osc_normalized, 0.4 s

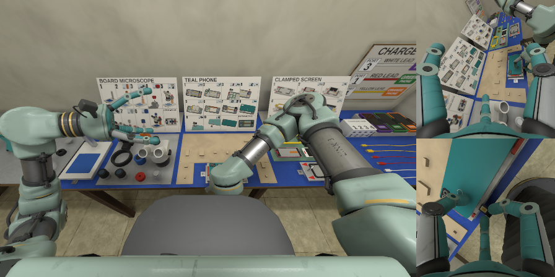R 350 -45 31, 36 2 -93, -93 -1 -36, 31, tips 0 -40 144, 14 6 132, -14 6 132. L 405 169 331, 36 -90 -26, -92 -38 3, 142, tips 0 82 147, 71 -41 147, -71 -41 147. Base. Head 0 49. Camera 103 2 600, 66 0 -75, 0 -100 0

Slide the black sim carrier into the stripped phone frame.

[0.027, -0.006, -0.001, 0.012, 0.015, 0.000, 0.73, 0.000, -0.013, 0.004, 0.000, 0.000, 0.000, 0.000, 0.000, 0.000, 0.000, 0.000, 0.000, 0.000, 0.000, 0.000, -1.00, 0.000, 0.000, 0.000, 0.000, 0.000, 0.000, 0.000, 0.000, 0.000, 0.000, 0.000, 0.000, 0.000, 0.000]
